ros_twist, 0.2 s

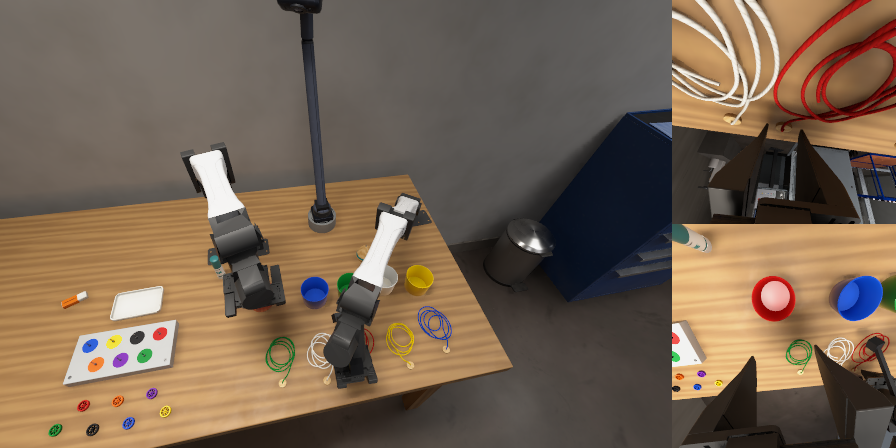R 313 -237 168, 2 1 -100, -1 100 1, 75. L 525 -47 14, 53 -5 -84, 11 99 1, 39. Camera 723 -166 841, -63 19 -75, 26 97 3

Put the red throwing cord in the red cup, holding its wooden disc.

right_twist: {linear: {x: 0.000, y: 0.000, z: 0.000}, angular: {x: 0.00, y: 0.00, z: 0.00}}
right_gripper: {position: 0.075}
left_twist: {linear: {x: -0.006, y: -0.019, z: -0.001}, angular: {x: -0.05, y: -0.05, z: -0.02}}
left_gripper: {position: 0.009}
